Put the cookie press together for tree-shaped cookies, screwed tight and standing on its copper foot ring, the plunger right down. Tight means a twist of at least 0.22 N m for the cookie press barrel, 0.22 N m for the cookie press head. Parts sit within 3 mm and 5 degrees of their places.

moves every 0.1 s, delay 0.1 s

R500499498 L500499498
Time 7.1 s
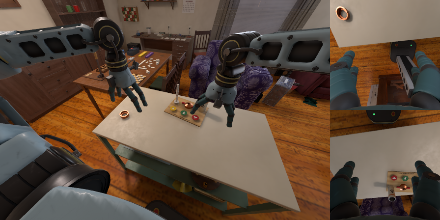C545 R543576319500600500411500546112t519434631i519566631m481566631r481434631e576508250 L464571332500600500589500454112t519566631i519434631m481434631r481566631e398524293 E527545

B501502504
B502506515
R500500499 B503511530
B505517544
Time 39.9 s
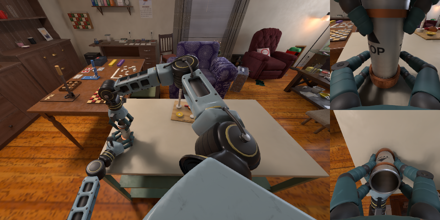C543 R444616343500600500597500476031t519477630i519524630m481523630r481477630e519543343 L444636343529517594596500471053t519535631i519466631m481463631r481537631e440611216 E447542

R501500499500577500500i503470486m503471487r503531485 Lr500485498
R500500499500577500500i503469486m503470487r503531485
R500500499500577500500i503469486m503470487r503531485 Lm500516497
R500500499500577500500i503469486m503470487r503531485e497494498 Lm500517497r500484497
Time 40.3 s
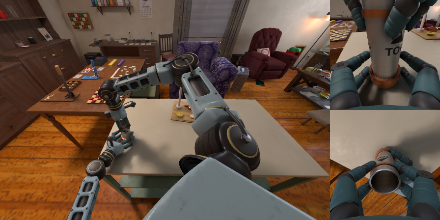C543 R444616343500600500547500412031t519477630i519524630m481523630r481477630e519541343 L444636343529517594596500471053t519535631i519466631m481463631r481537631e440611216 E447542

R501500498500577500500i503470486m503470487r503531485
R501500498500577500500i503470486m503470487r503531485 Lr500483497
R501500498500577500500i503470486m503470487r503531485 Lm500518497
R501500499500575500500i503470486m503470487r503531485e497494498
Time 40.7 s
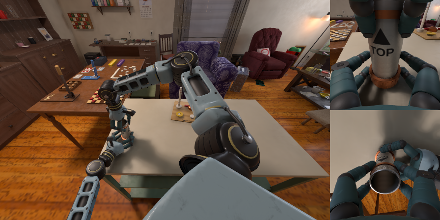C543 R444616343500600500467500406031t519477630i519524630m481523630r481477630e518539343 L444636342529517594596500471053t519535631i519466631m481463631r481537631e440611216 E447542

R500500499500568500500i503470486m503470487r503531485 Lr500482497
R500500499500558500500t499513496i502476491m502477491r502524490
R500500498500540500500t500505499i501492498m501492498r501509498 Lm500519497
Rt500499500i500501500m500501500r500499500 Lr500481497
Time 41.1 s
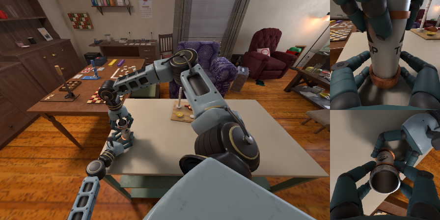C543 R444617343500600500411500454031t519477630i519524630m481523630r481477630e517538342 L444636342529517594596500471053t519535631i519466631m481463631r481537631e440611216 E447542

Rt500497500i500503500m500503500r500497500
Lm500520497r500480497
hold
R501499499500498500500
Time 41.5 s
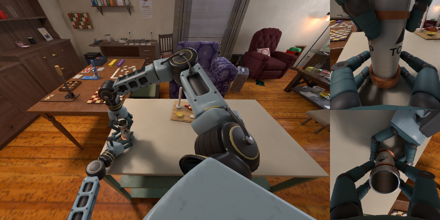C543 R444617343500600500404500472037t520474630i519527630m481526630r481473630e517537342 L444636342529517594596500471053t519535631i519466631m481463631r481537631e440611216 E447542

R501499499500485500500 Lr500479497
R500499499500469500500 Lm500521496
R500499499500450500500 Lr500479496
R500500498500437500500e500504501 Lm500521497r500478496
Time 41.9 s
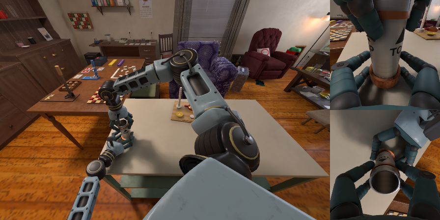C543 R444617343500600500408500461038t520473630i519527630m481527630r481473630e517538342 L444636342529517594596500471053t519535631i519466631m481463631r481537631e441611216 E447542

R500499498500429500500
R501499498501425500500 Lm500522496
R500499499501424500500 Lr500477496
R500499499500423500500
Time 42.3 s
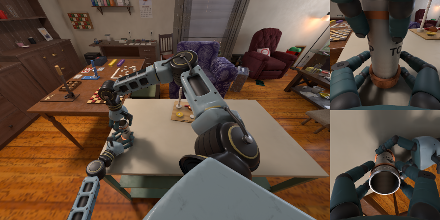C543 R444617343500600500456500410038t520473630i519527630m481527630r481473630e518539342 L444636342529517594596500471053t519535631i519466631m481463631r481537631e441611216 E447542

R500499499500423500500e500505501 Lm500523496
R500499499500423500500 Lr500477495
R501500498501423500500 Lr500476495
R501500498501423500500
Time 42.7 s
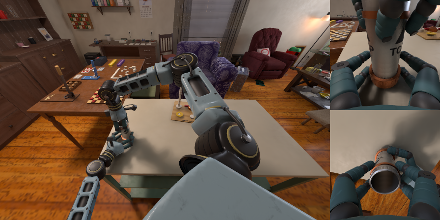C543 R444617343500600500537500407038t520473630i519527630m481527630r481473630e518541343 L444636342529517594596500471053t519535631i519466631m481463631r481537631e441611216 E447542

R501499498501423500500 Lm500524496
R500499499500423500500e500502500 Lr500475495
R500499499500423500500
R500499499500423500500 Lm500524495
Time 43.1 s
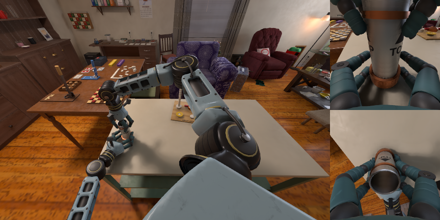C543 R444617343500600500594500465038t520473630i519527630m481527630r481473630e519543343 L444636342529517594596500471053t519535631i519466631m481463631r481537631e441611216 E447542

R500499498500423500500 Lm500525495
R501499499500423500500 Lr500474494
R500499499500423501500e501504501
R500500499500423501500
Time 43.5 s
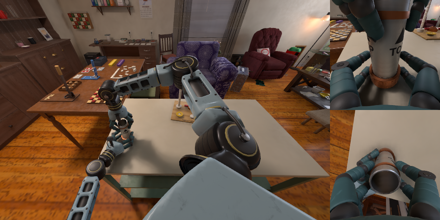C543 R444616343500600500589500546038t520473630i519528630m481527630r481473630e519544344 L444636342529517594596500471053t519535631i519466631m481463631r481537631e440611216 E447542

R500499499501423501500 Lm500526494
R500499498501423500500 Lr500473494
R500499498501423500500e499502500
R500500498500423500500
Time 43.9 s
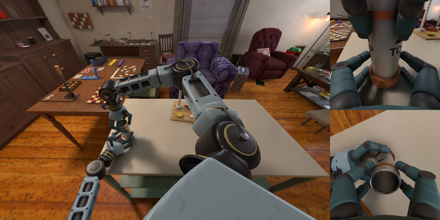C543 R444617343499600500525500597038t520473630i519528630m481527630r481473630e519545344 L444636342529517594596500471053t519535631i519466631m481463631r481537631e440611216 E447542

R500499499500423500500 Lm500527494
R501499499500423500500
R501499499501423500500 Lr500472493
R500499499501425500500e499501500
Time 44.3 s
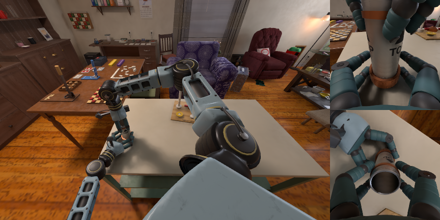C543 R444617343499600500445500583038t520473630i519528630m481527630r481473630e520546344 L444636342529517594596500471053t519535631i519466631m481463631r481537631e440611216 E447542

R500499498501432500500 Lm500528493
R500499498500442500500t499503501i500497501m500501501r500504501
R500499498500460500500 Lr500471493
Rt499503501i500496501m500501501r500499501
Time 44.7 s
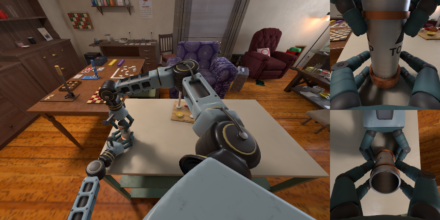C543 R444617343499600500403499523037t519474630i519527630m481527630r481473630e520547344 L444636342529517594596500471053t519535631i519466631m481464631r481536631e440611216 E447542

Rt500503499i500493498m500491498r500507498
Rt500512496i500479493m500477493r500523492 Lm500529493
Rt500519492i500469486m500467486r500534485
Rt500518493i500471487m500470488r500532486 Lm500529492r500470492
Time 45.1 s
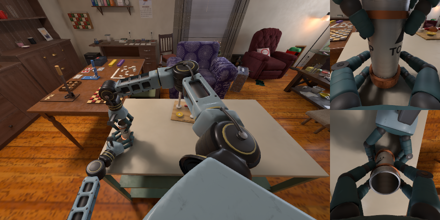C543 R444617343499600500400499504032t519476630i519524631m481526631r481474631e520547344 L444636343529517594596500471053t519535631i519466631m481464631r481536631e440611216 E447542

Ri500472488
hold
Lm500530492
Rr500531486 Lr500469492
Rt499517494i500471487m500470488r500532486
hold
R501499499500502500500t499518494i500470487m500469487r500533485
R501499499500515500500 Lm500531491r500468491
R501499499500531500500
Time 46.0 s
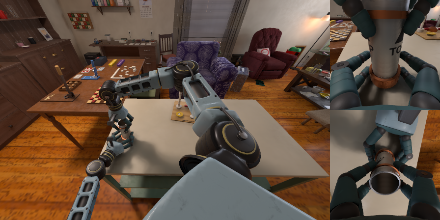C543 R444617343499600500400499505029t519478629i519523630m481524630r481476630e520547344 L444636342529517594596500471053t519535631i519466631m481464631r481536631e440611216 E447542

R500499499500550500500
R500499499500563500500e497496499
R500499499500571500500t499517494i500471487m500470488r500532486 Lr500467491
R500499498500575500500
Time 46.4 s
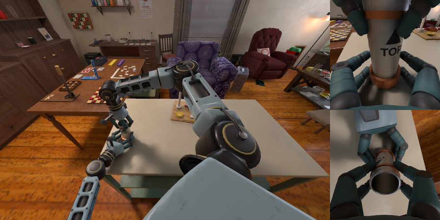C543 R444617343499600500416499554029t519478629i519523630m481524630r481476630e520547344 L444636342529517594596500471053t519535631i519466631m481464631r481536631e440611216 E447542

R501499498499576500500 Lm500532491
R501499498499577500500e498496499
R501499499500577500500 Lr500466491
R501499499500577500500
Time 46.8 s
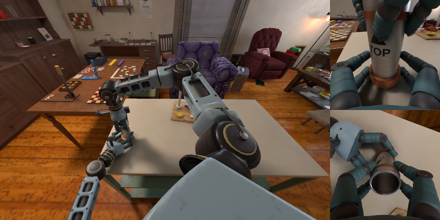C543 R444617343500600500482500598029t519478629i519523630m481525630r481476630e520546344 L444636342529517594596500471053t519535631i519466631m481464631r481536631e440611216 E447542

R500499498500577500500
R500499498500577500500 Lm500533490r500466490
R500499498500577500500e498496499
R501499499500577500500 Lr500465490
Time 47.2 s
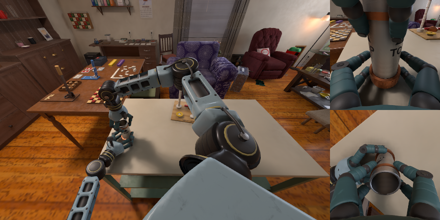C543 R444617343500600500561500579029t519478629i519523630m481525630r481476630e519545344 L444636342529517594596500471053t519535631i519466631m481464631r481536631e440611216 E447542

R501499498500577501500
R501499499500577501500e499495499
R501499498500577501500
R500499499500577500500 Lr500464490
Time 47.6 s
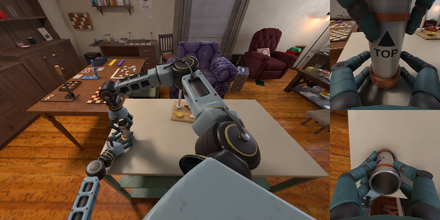C543 R444617343500600500600500508029t519478629i519523630m481525630r481476630e519544344 L444636342529517594596500471053t519535631i519466631m481464631r481536631e440611216 E447542

R500499498499577500500 Lm500534490
R500499499499577500500e496494498 Lr500464489
R500499498500577500500
R500499498500577500500
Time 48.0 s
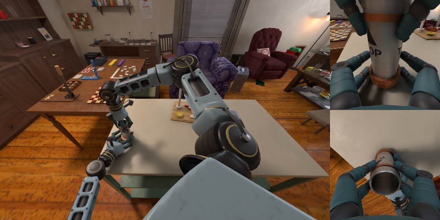C543 R444617343500600500573500431029t519478629i519523630m481525630r481476630e519543343 L444636342529517594596500471053t519535631i519466631m481464631r481536631e440611216 E447542

R500499498500577500500 Lr500463489
R500499499500577500500 Lm500535489
R500499499500577500500
R500499499500577500500
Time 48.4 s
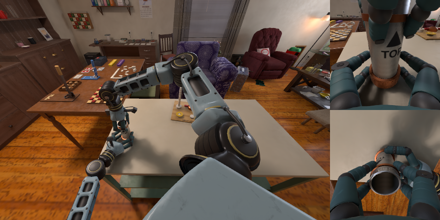C543 R444617343500600500498500400029t519478629i519523630m481525630r481476630e518541343 L444636342529517594596500471053t519535631i519466631m481464631r481536631e440611216 E447542

R500499499500577500500e498494498
R500499499500576500500
R500499499500569500500 Lr500462488
R500499498500559500500t499513496i500478491m500477492r500525490 Lm500536489
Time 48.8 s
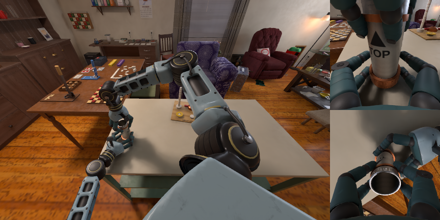C543 R444617343500600500425500434029t519478629i519523630m481525630r481476630e518539342 L444636342529517594596500471053t519535631i519466631m481464631r481536631e440611216 E447542

R500499499500540500500t500504499i500492498m500492498r500509498
Rt500499500i500501500m500501500r500499500
Rt500497500i500503500m500503500r500497500 Lm500536488
Lr500461488
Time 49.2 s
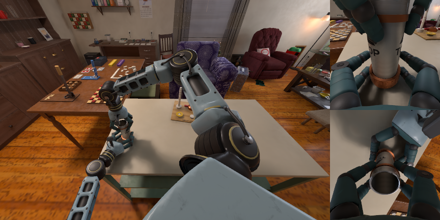C543 R444617343500600500404500471033t519476630i519525630m481526631r481474631e517538342 L444636343529517594596500471053t519535631i519466631m481464631r481536631e440611216 E447542

hold
R501499498500498500500i500501500m500501500r500499500 Lr500461487
R501499498500488500500 Lm500537488
R501499499500474500500
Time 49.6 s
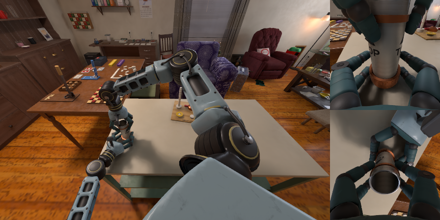C543 R444617343500600500404500471037t519474630i519527630m481528631r481472631e517538342 L444636343529517594596500471053t519535631i519466631m481464631r481536631e440611216 E447542

R500499499500459500500e499501500
R500499499501447500500
R500499498501440500500
R500499498501438500500 Lr500460487
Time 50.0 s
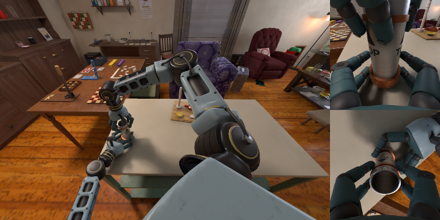C543 R444617343500600500425500433037t519474630i519527630m481528631r481472631e518539342 L444636342529517594596500471053t519535631i519466631m481464631r481536631e440611216 E447542

R500500499500443500500
R500500499500452500500t499498501i500496500m500496500r500504500
R500500499500467500500 Lm500538488
Rr500504500
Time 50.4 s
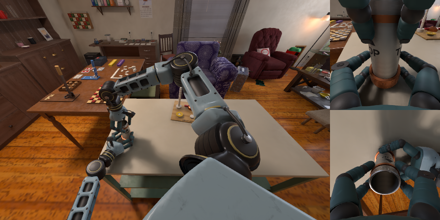C543 R444618343500600500476500403037t519473630i519526630m481527631r481473631e518540343 L444636342529517594596500471053t519535631i519466631m481464631r481536631e440611216 E447542

Ri500499500m500499500r500501500
Rt500510498i500485496m500486496r500515496
R501499499t500520494i500471489m500472489r500529489
R501499499500501500500t500525491i500463482m500464483r500538482
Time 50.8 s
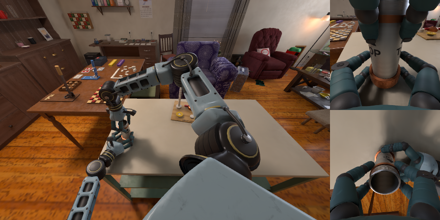C543 R444618343500600500486500401035t518474630i519525631m481524630r481475631e518541343 L444636343529517594596500471053t519535631i519466631m481464631r481536631e441611216 E447542

R501499498500508500500
R501499498500516500500r500535483
R501499498500522500500t499521493i500466484m500468485r500533484 Lm500539487
R501499499500525500500i500467484m500469485e496495498
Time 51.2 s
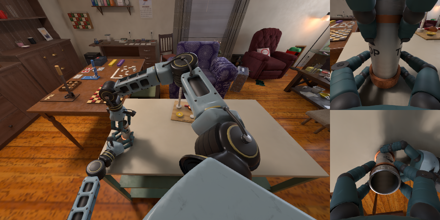C543 R444618343500600500477500403032t519476630i519524630m481522630r481477631e518541343 L444636342529517594596500471053t519535631i519466631m481464631r481536631e441611216 E447542

R500499499500524500500t499520493i500467485m500469486r500532485
R500499499500523500500t499519493i500468485m500470486
R500499498500521500500i500468486r500531486
R501499498500520500500
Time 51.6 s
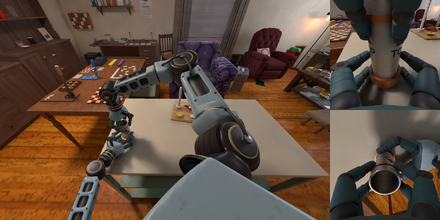C543 R444617343499600500453499412032t519476630i519524630m481523630r481477631e518539342 L444636342529517594596500471053t519535631i519466631m481464631r481536631e440611216 E447542

R501499498500520500500
R501499498500520500500
R501499499500520500500
R500499499500520500500
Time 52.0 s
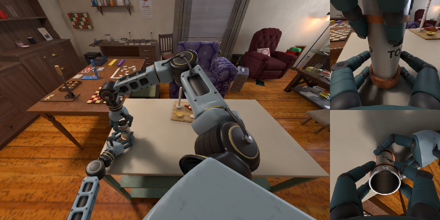C543 R444618343499600500435499424032t519476630i519524630m481523630r481476631e518539342 L444636342529517594595500470053t519535631i519466631m481464631r481536631e440611216 E447542

R500499499500516500500 Lm500540487r500459487
R500499499500513500500
R501499499500510500500
R501499498500508500500
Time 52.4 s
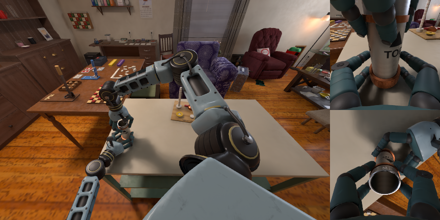C543 R444618343499600500424499436031t519476630i519523630m481523630r481476631e518539342 L444636342530517594595500470053t519535631i519466631m481464631r481536631e440611216 E447542

R500499498500498500500 L500499498500500500500
hold
R500499499 L500499499
Rt499518494i501469486m501471487
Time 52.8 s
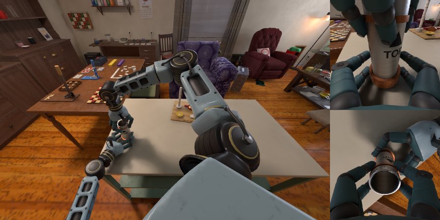C543 R444618343499600500424499435031t519476630i519524630m481523630r481476631e518539342 L444636342530517594595500469053t519535631i519466631m481464631r481536631e440611216 E447542

hold
Rt500510497i500482494m500483494r500518494
Rt500501500i500498500m500498500r500502500
Rt500498500i500502500m500502500r500498500
Rt500496500i500504500m500504500r500496500
Rt500494500i500507500m500507500r500493500
Rt499493501i500507500m500508500r500493500
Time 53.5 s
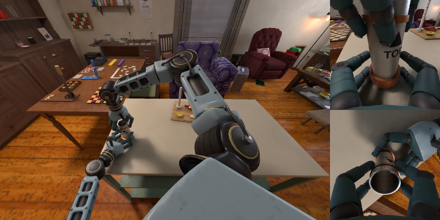C543 R444617343499600500424499435038t519473630i519527631m481526631r481473631e518539342 L444636342530517594595500470053t519535631i519466631m481464631r481536631e440611216 E447542

Rt499496501i500505500r500495500
Rm500503500r500498500
R500494498t500498500i500503500m500503500r500497500
R500483498r500498500
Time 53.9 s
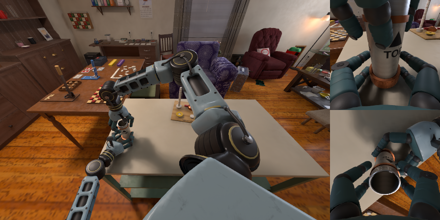C543 R444618343499600500424499435049t518467631i519533631m481533631r481468631e518539342 L444636342530517594595500470053t519535631i519466631m481464631r481536631e440611216 E447542

R503469501500499500500t500511500i500489500m500490500r500511500
R509455506500498500500m500488500
R520453516500496500500t500511500i500488500r500511500
R534461528500494500500t500503499i500493499m500493499r500507499
